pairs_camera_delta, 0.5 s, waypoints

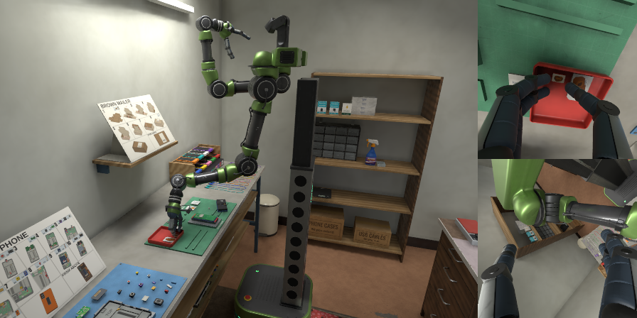R 5 -633 1698, 65 60 46, -63 77 -11, 126, tips 0 -75 146, 12 74 147, -12 74 147. L -311 350 1471, -2 95 31, -18 30 -94, 22, tips 0 20 145, 12 -19 146, -12 -19 146. Base. Camera 1694, 2 -95 -31

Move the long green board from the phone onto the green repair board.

R: position x=+0 y=+0 z=+0 rotation rx=+0.1 ry=+0.0 rz=+0.0 | L: position x=+51 y=-47 z=+46 rotation rx=+0.1 ry=+2.4 rz=+0.8 grip=+16 thumb thumb_x=+0 thumb_y=+8 thumb_z=+0 index index_x=+0 index_y=-8 index_z=+0 middle middle_x=+0 middle_y=-8 middle_z=+0 | base forward=+0 left=+0 turn_left=+0.0
